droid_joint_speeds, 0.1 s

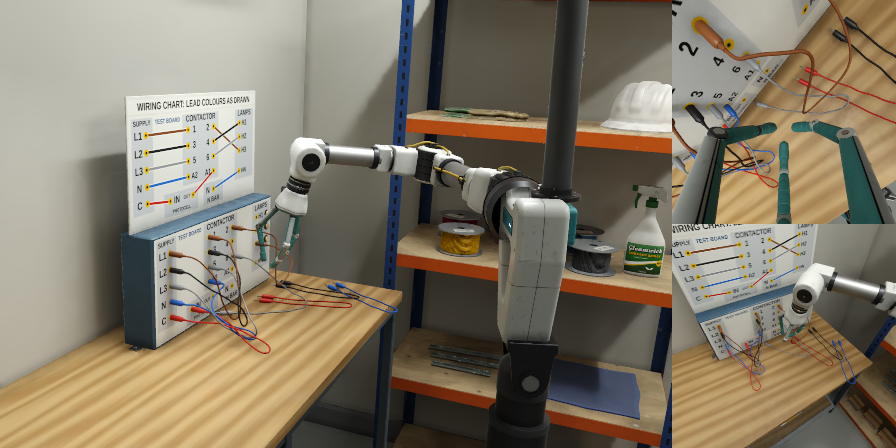R joints 99 70 -92 92 -95 78 25, 600 -398 1009, 31 -1 -95, -95 4 -31, 27, tips 0 -20 199, 17 10 199, -17 10 200. Torso joints 362. Base. Camera 270 1229 1525, 10 -97 -24, -99 -11 5

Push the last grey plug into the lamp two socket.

[-0.21, 0.24, -0.01, 0.45, -0.51, -0.73, 0.25, 0.85, 0.000, 0.000, 0.000, 0.000, 0.000, 0.000, 0.000, 0.000, 0.000, 0.000, 0.000, 0.000, 0.00]
